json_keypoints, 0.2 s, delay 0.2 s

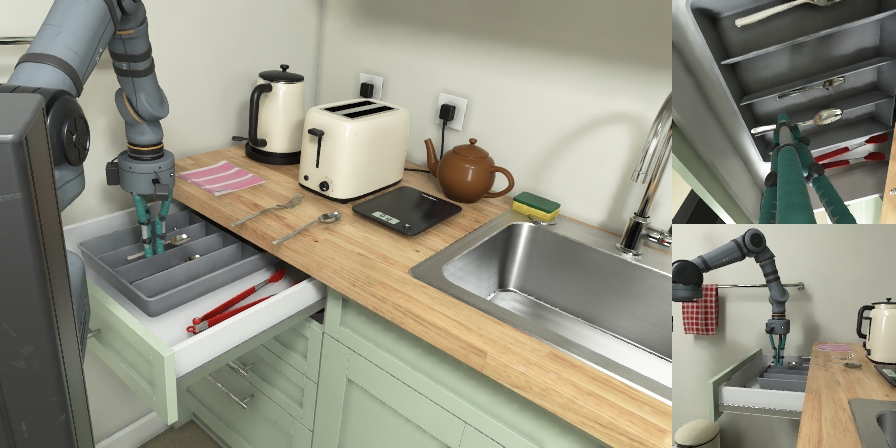R 557 -167 853, 0 0 -100, 85 -53 0, 12. Base. Camera -445 -182 1407, 84 -31 -44, -31 -95 9
{"arm": {"points": [556.2, -167.0, 973.0, 543.1, -158.6, 852.9, 570.1, -175.5, 853.0]}, "base": [0.0, 0.0, 0.000]}

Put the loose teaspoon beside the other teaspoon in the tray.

{"arm": {"points": [560.0, -167.2, 951.1, 551.9, -162.1, 831.0, 568.8, -172.7, 831.1]}, "base": [-0.2, -0.1, 0.000]}
